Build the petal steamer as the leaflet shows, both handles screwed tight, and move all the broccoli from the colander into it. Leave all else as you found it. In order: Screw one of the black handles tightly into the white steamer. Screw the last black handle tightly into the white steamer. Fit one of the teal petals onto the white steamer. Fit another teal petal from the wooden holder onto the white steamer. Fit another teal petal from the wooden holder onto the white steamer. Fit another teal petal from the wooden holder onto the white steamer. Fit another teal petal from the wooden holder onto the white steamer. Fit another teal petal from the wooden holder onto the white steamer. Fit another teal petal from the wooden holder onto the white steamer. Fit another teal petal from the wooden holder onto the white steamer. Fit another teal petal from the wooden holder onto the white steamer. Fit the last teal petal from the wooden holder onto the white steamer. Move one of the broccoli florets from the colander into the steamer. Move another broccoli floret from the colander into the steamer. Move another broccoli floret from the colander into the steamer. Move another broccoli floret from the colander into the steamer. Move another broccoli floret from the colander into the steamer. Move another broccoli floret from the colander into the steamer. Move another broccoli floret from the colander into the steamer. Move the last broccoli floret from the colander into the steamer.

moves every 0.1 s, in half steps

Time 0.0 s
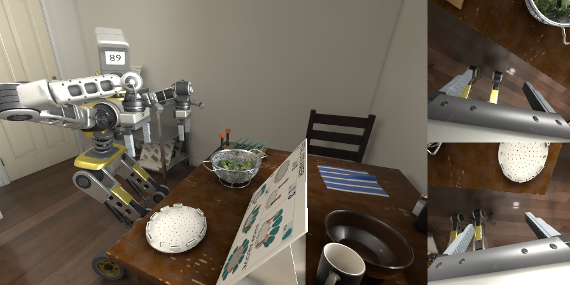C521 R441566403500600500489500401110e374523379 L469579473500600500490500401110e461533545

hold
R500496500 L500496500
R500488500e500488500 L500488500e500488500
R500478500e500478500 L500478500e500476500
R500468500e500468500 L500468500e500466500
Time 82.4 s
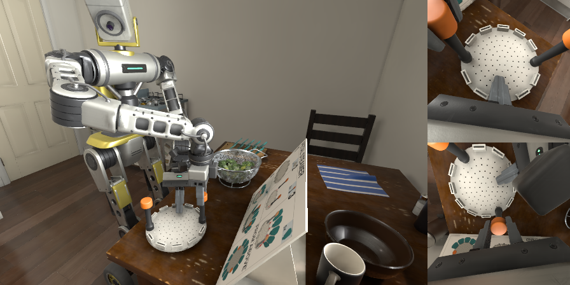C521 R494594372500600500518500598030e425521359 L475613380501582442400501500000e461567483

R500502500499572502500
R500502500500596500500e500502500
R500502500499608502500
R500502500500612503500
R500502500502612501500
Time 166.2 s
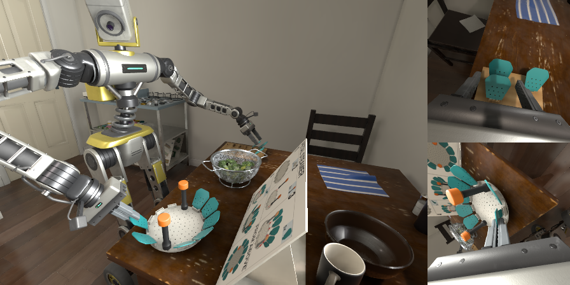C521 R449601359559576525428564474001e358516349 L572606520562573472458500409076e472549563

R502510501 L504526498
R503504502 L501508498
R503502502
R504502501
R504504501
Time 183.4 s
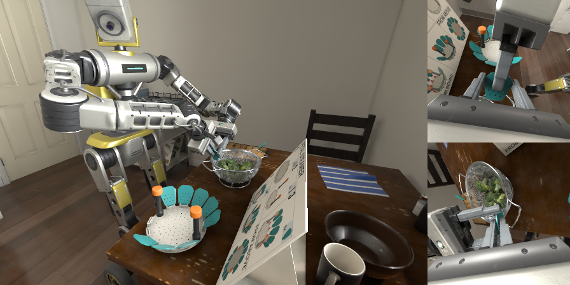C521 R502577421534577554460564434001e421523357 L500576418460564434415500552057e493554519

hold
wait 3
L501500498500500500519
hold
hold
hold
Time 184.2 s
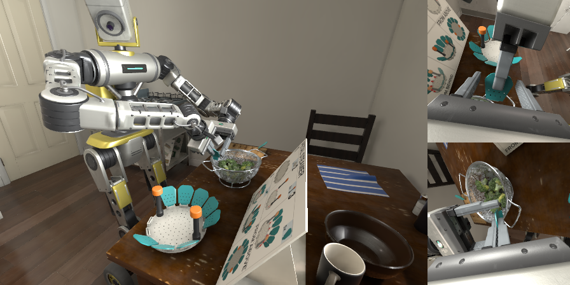C521 R502577421534577555460564434001e421523357 L500576418460564435415500552076e494554519

R492498487 L506494512500498500500
R482496464500502500500 L520484530500494500500
R467490436500510500500 L541486555502482501500
R453480411502518501500 L564502579503466502500
R448476395502522501500e405474458 L575514594504454501500
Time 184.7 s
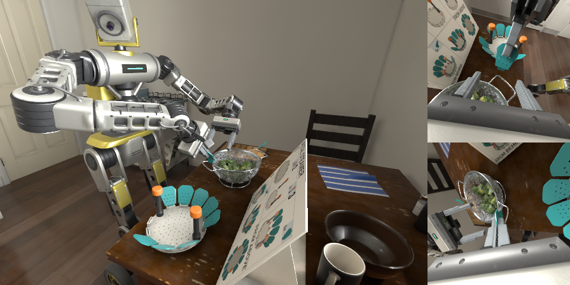C521 R497575411536577553457564437001e410521351 L507574426467565431410500543076e493553530

R445482388500524500500 L578518599503450500500
R445490388500526500500 L583520600503450500500
R443502389502528501500 L583522600503450502500
R439516394502528501500 L583522600503448502500
R432532400499528502500 L582524602504448501500
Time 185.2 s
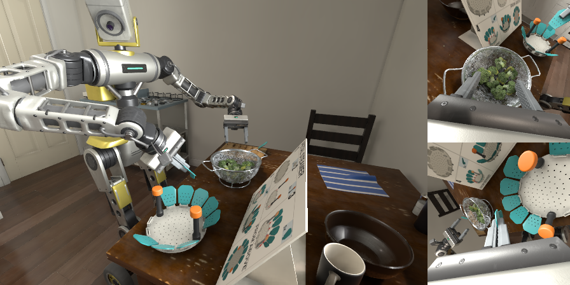C521 R482572381548576543443565450001e383516345 L529579453500567426400498498076e485547553

R425546413499526502500 L582526602504448501500e471480550
R421558425500524500500 L583526603504448501500e473484540
R418570440500522500500 L582528605504448501500
R416576456500520500500 L582530605504448501500
R425570470500518500500 L580530603504448501500
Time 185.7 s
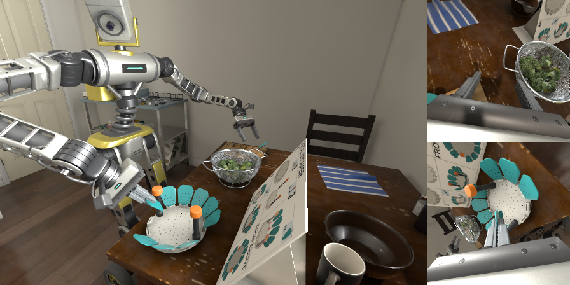C521 R459589360557576530432565465001e363514347 L554587484537570439415498447076e478543564

R443556480499514502500 L579532605504446501500
R464536488 L579534605504446501500
R484516495500502500500 L578536604504446501500
L568532590504454501500
L551526569503464502500
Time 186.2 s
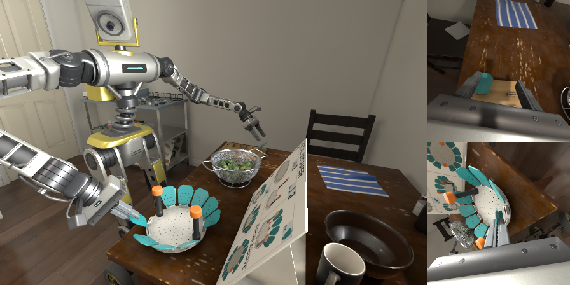C521 R450597357559577526430564470001e359514349 L574596511560572465449499414076e478545563

L531514542502476501500
L513506517
hold
hold
R500510500 L504522498
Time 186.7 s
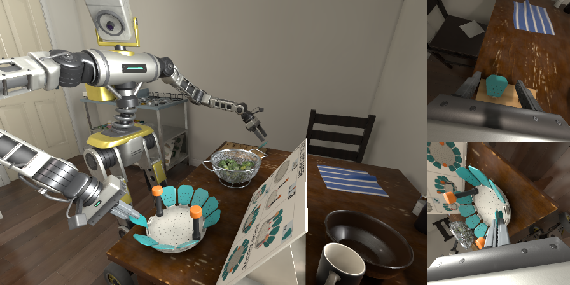C521 R450597357559577526430564470001e359514349 L578598517563573472459500409076e478546561

R500520500 L508542496
R500522500 L509548494
R500516500 L509542494501500498500
R502508501 L504526498
R503504502 L501510498
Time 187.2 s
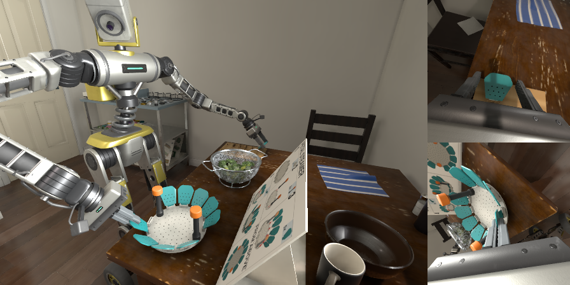C521 R450602357559577526430564470001e361516348 L580608516563572472459500409076e480551555

R503502502
R502502501
R502504501
R500506500
hold
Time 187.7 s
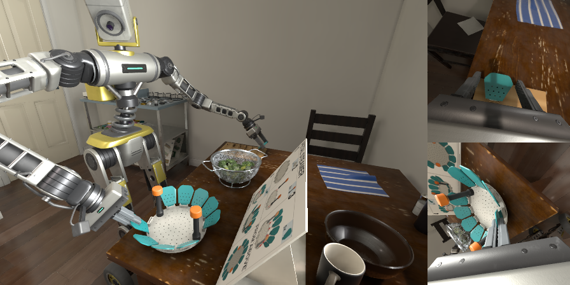C521 R450603357558577526430564469001e361517348 L580608516563572472459501409076e480551555

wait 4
L500500503
hold
hold
hold
L500500500500500500476
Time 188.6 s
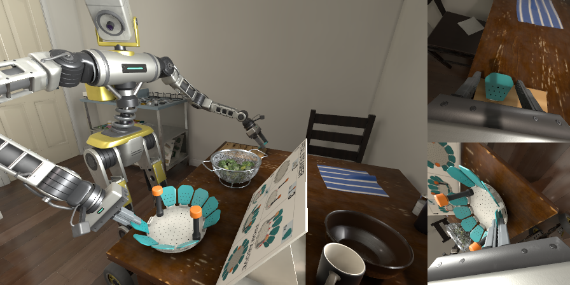C521 R450603357558577526430564469001e361517348 L580608516563572472459500409076e480550555

hold
hold
hold
R501504498500498500500 L500492500
R502510497500496500500 L501476498
R507512490500486500500 L497456490499504502500
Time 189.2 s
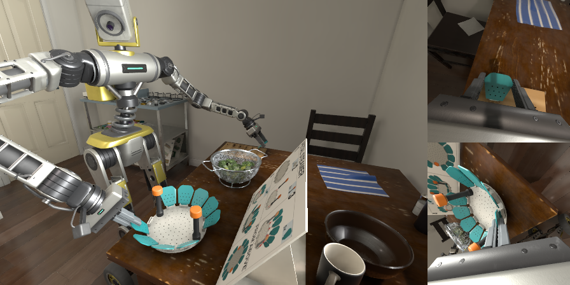C521 R450604357558577527430564468001e362517348 L580606516563572472459500409057e480550556

R511508481500472500500e528518496 L486440475499512502500
R516502475500464500500e539518494 L467436451497522500500
R518502471500460500500e549522494 L443440421496536499500
R523502472500458500500 L429448404496546499500
R526502472498458499500 L424454400496548499500
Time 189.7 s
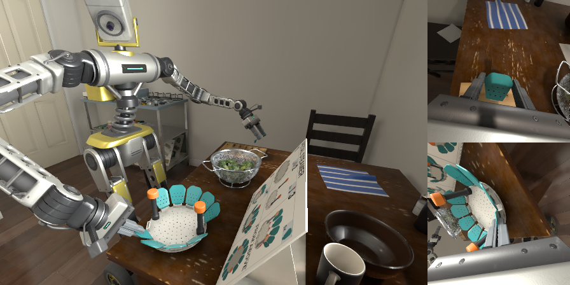C521 R455605351546576545444564448001e373523347 L569590501554572456438499422057e479544563

R526502474498462499500 L433462412496542499500
R521502478500468500500 L446472431498534499500
R515500486500478500500 L466482455498522499500
L487492481
R503500500
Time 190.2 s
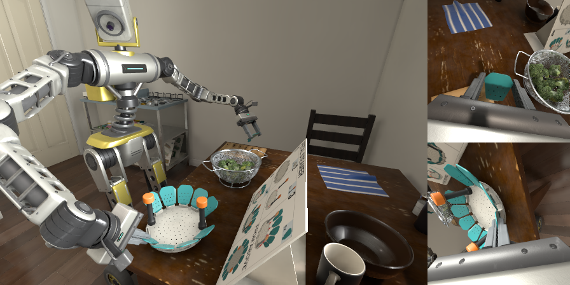C521 R459605346534576555458565437001e386528348 L557583485541570442420498440057e479542564

L500500500
hold
R500502500498500499527 L500500500
hold
hold
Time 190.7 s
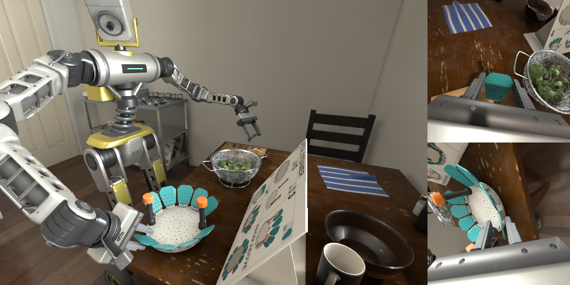C521 R459605346535576554458564436028e385528348 L557583485541570442420498440057e479542564

hold
R496488492 L489496487500506500500
R488470479 L472490464500518500500
R491448486 L452480437497530500500
R506430512 L431474412497542500500
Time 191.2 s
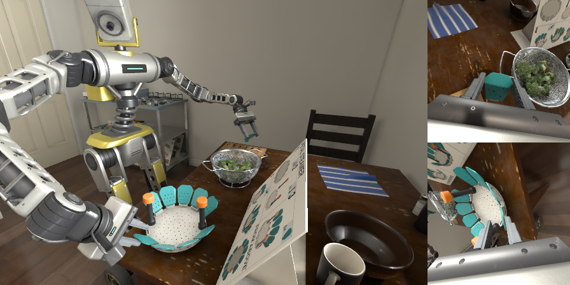C521 R458597344535576554458564436028e383525347 L550580476532570435411497454057e481542562

R530422544 L418472398496550499500
R545424570502498501500 L414476395496552499500
R552434588e509474494 L412482393496552499500
R554444596500498500500 L412484393496554499500
R556456600 L411488395496554499500
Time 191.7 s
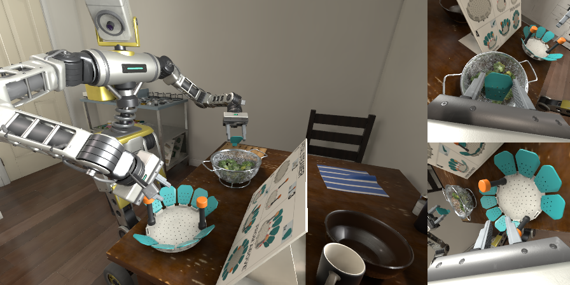C521 R470579365534577554459564435028e382518345 L526575447497567426400498502057e487548549

R558466604 L411494398496552499500
R556474606 L413500399496552499500
R555478607e561498505 L414504400496552499500
R558480607500498500500e570496509 L423506412497546500500
R559478605e578498515 L440506434498534499500
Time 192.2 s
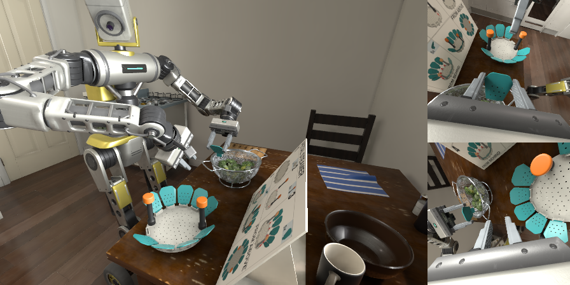C521 R486572394533577555459564435028e397518346 L504575421464565433411499546057e493554525

R559476605e579500521 L462504460498522499500
R559474602e583494526 L485502484
R554488589501498498500e573498529
R542518568e556512529
R529536548e543518526
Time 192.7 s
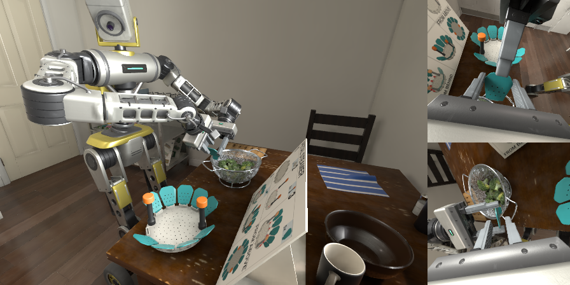C521 R499570416533577555460564434028e417518353 L500576418460564435414500552057e493554518

R520542534
R513530522
R506516509
R502504501
hold
hold
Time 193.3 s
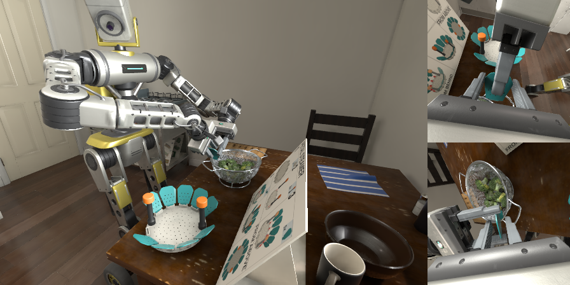C521 R502576421533576555460565435028e422521357 L500576418460564435414500552057e493554519

R500500500500500500472
hold
hold
hold
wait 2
L500500500500500500519
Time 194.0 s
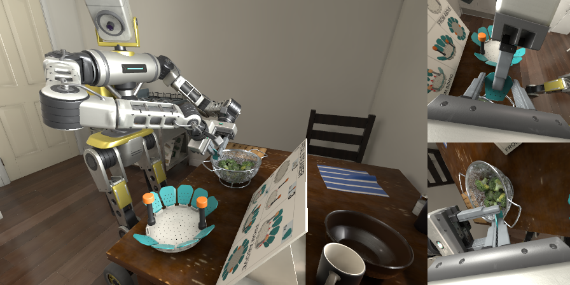C521 R502576421533576555460564435001e422521357 L500576418461564434414500551057e493554519

hold
hold
hold
R492500487 L506494509
R480502463500502500500 L516482529500498500500
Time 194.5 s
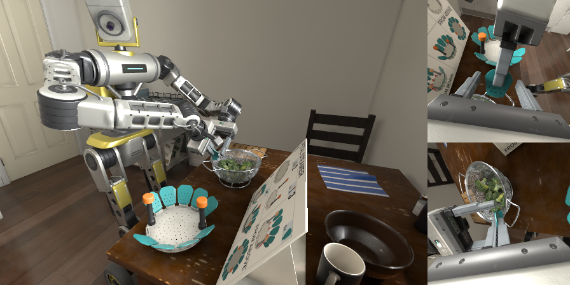C521 R501576419533576555460564435001e421521356 L501575419461564434414500551076e494554519

R465508432500506500500 L528478557503490500500
R456516408500510500500 L538486587507480498500
R451516390500514500500 L546494606510474497500
R452514383500516500500e415490470 L549498613510470497500
R453508381500518500500 L548498614508470499500
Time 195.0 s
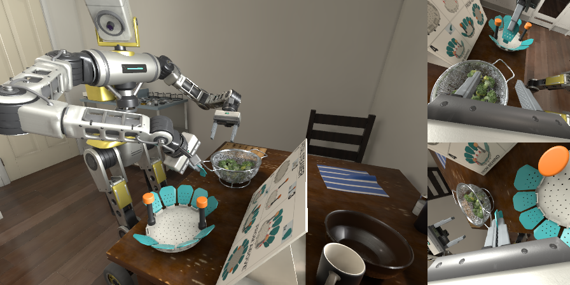C521 R489580392540576551453565440001e402521348 L513572445477570432405499531076e492549541

R454506380500520500500 L548498614508470499500
R450506382500522500500 L548498614511470498500
R442508386500526500500 L547498611511472498500
R431518398499530502500 L541498597508476499500
R419532414499534502500e412480502 L530500574507482498500
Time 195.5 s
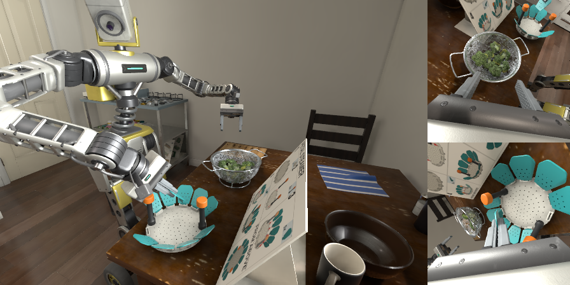C521 R473583362550577540440564453001e379518345 L525571474495575435400499506076e484535565

R408546440500534500500e412480508 L519500546504488498500
R401558472498532499500e416482513 L509500519
R412558495498526499500e433482513 L502500504
R432548505500518500500
R458530504500512500500
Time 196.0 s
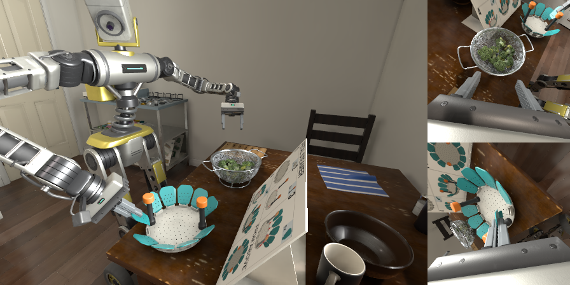C521 R451596357559576526430564468001e360513348 L526571478498576435400500503076e482530569

R480514503
hold
hold
hold
R503512500
R503524500502498501500
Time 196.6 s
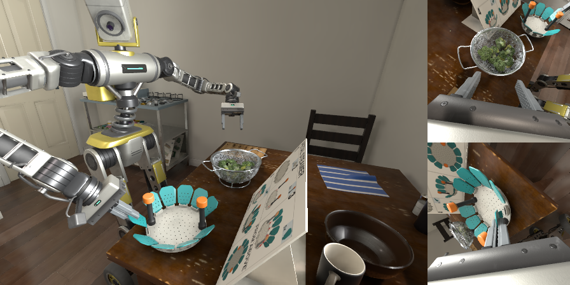C521 R450598357559576525430564469001e359514348 L526571478498576435400500503076e482530569

R502524501
R500516500
R500510500
R503504500
R504502501
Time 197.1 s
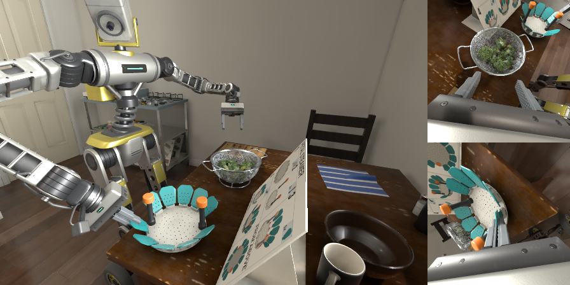C521 R450602357559577526430564469001e361516348 L526571478498576435400500503076e482530569

R503502502
R502504501
R502504501500500500500
hold
hold
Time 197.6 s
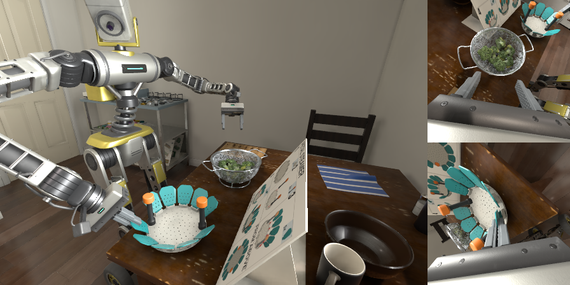C521 R450603357558577526430564469001e362516348 L526571478498576435400500503076e482530569

hold
R502508501
R502512501
R502510501
hold
hold
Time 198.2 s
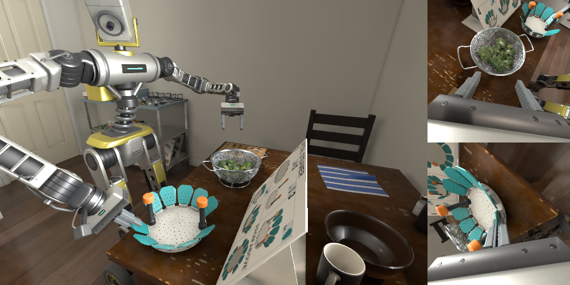C521 R450605357559577526430564469001e362517348 L526571478498576435400500503076e482530569

R500502500500500500527
hold
hold
hold
R491488496
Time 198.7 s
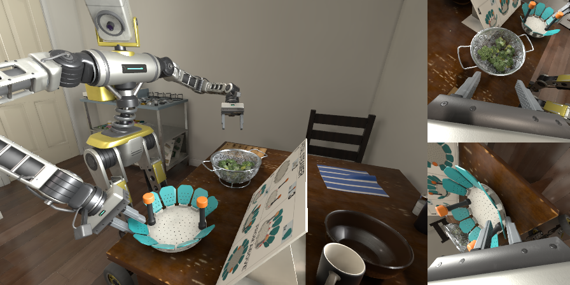C521 R451605357559577526430564469028e362517348 L526571478498576435400500503076e482530569

R475468489
R473450490494488501500
R488442499486468505500
R507442510478450506500
R520448517475440507500
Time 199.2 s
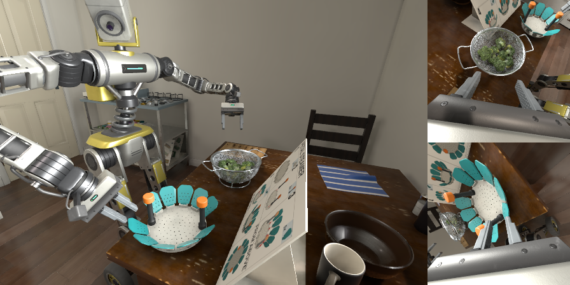C521 R447594356553580529435560454028e358511349 L526571478498576435400500503076e482530569

R527452524472438507500
R534454528472438507500
R541456532472438507500
R547458537472436507500e578506485
R553462543472436507500e591502487
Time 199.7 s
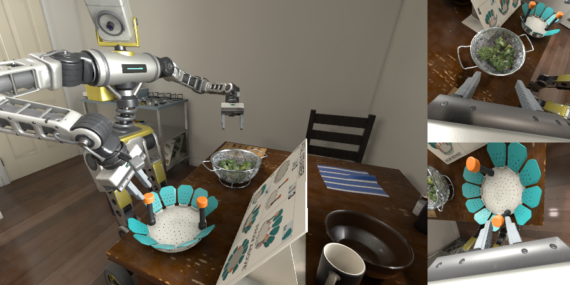C521 R457580365526592530477536410028e372513345 L526571478498576435400500503076e482530569

R559466545471438509500
R565474550471438509500
R571478555472438507500
R576486555472438507500
R581494555472438507500
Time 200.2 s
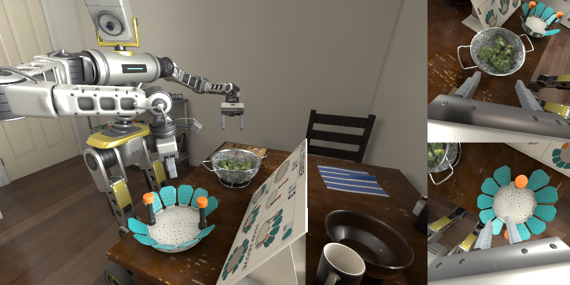C521 R475573378506599514532511406028e404514347 L526571478498576435400500503076e482530569

R575500550476446505500
R558504540482460504500e587488541
R535502523489474502500e552490528 L500500500
R516500509
R503500502498498499500
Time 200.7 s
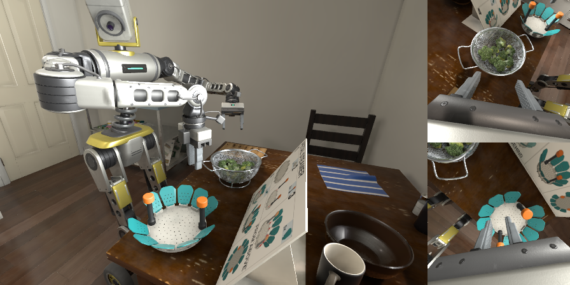C521 R488573387499600500561501421028e423512356 L527571478498576435400500503076e482530569

R500502500
R500500500500500500500
hold
hold
B501500504
B504500517
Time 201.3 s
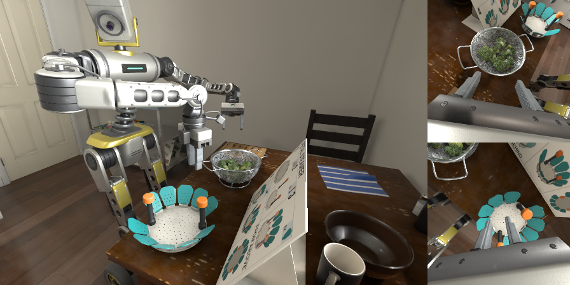C521 R488573387500600500561500421028e424512356 L526571478498576435400500502076e482530569

B508500535
R503502502 L500500503 B512501551
L500500503500498500500 B514501561
R500500503 L500500503 B515501564
B514500560
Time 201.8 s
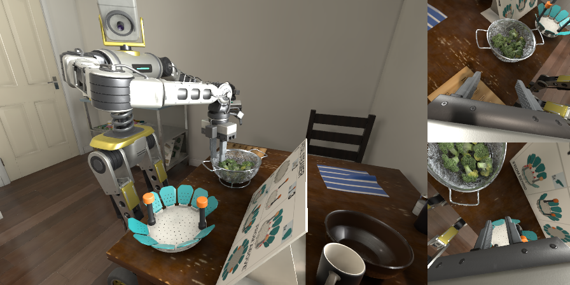C521 R509574403499600500575500434028e451512360 L529571499511576436402500483076e467530581

B512500551
B509500537
B505501518
R500500497 L500500497
R498500496
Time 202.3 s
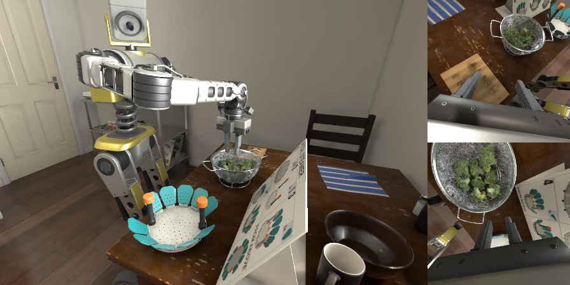C521 R520574414499600500582500443028e467512365 L529571512518576438404500472076e458530586

hold
hold
hold
R505508521501500498540
R511516545502500494540
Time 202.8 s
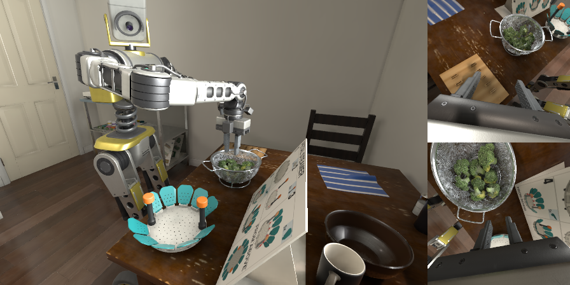C521 R519574414500600500582500442029e467513365 L529571511518576438404500472076e459530586

R518524573501500491527
R521532590501500488500
R524534599504500488500
R524532597504500488500
R521524577503500490500e523512554
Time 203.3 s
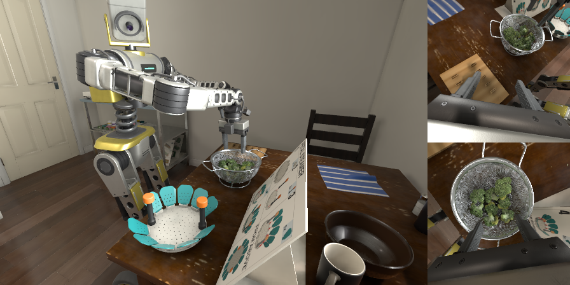C521 R525582438510600502581494442070e476519380 L529571511518576438404500472076e459530586

R513516554503500492500e516506539
R507508528502500494500
hold
hold
hold
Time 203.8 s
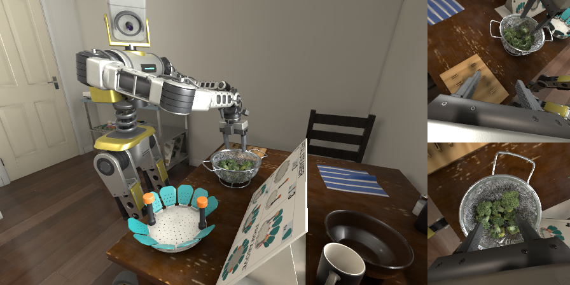C521 R527585445514599503581491442070e478520385 L529571511518576438404500472076e459530586

hold
R508504499502514501496
R517512497503532502500
R524518498505548504500
R530522497508560503500
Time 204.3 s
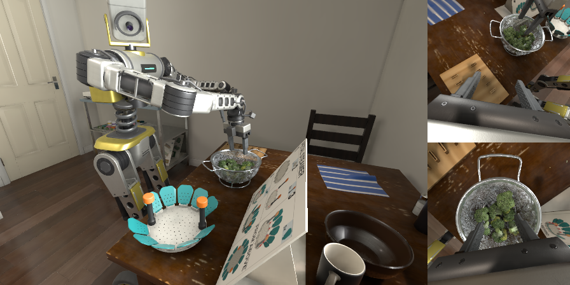C521 R531587445513599503563494422066e478522388 L529571511518576438404500472076e459530586

R534524498508566503500
R535524496508566503500
R531532498508560503500e505512531
R530540500506552502500
R522550501504532501500
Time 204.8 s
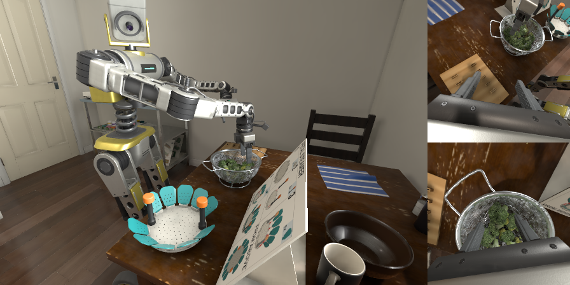C521 R540596444511599503513501401066e479526397 L529571511518576438404500472076e459530586

R512556501503512500500
R507554500
R506548502
R503530500
hold
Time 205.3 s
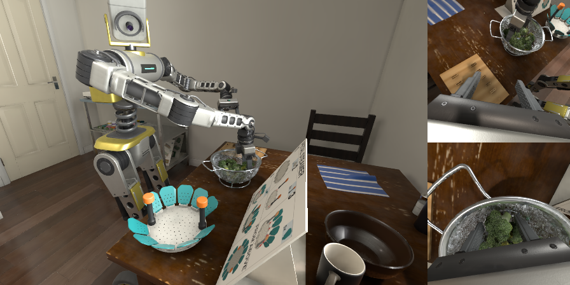C521 R541608445511599503511502401066e478533403 L529571511518576438404500472076e459530586

hold
hold
R500500500500500500493
hold
R500500500500500500493
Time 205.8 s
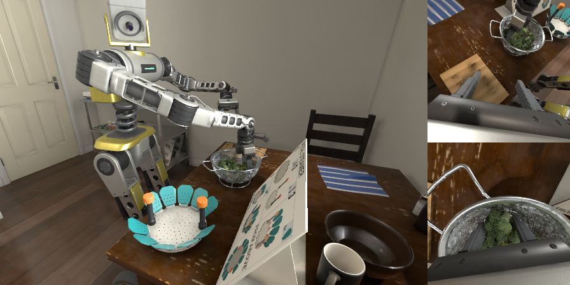C521 R541608444511599503511502401054e478533403 L529571511518576438404500472076e459530586

hold
R500500500500500500493
hold
R500496500
R498476499
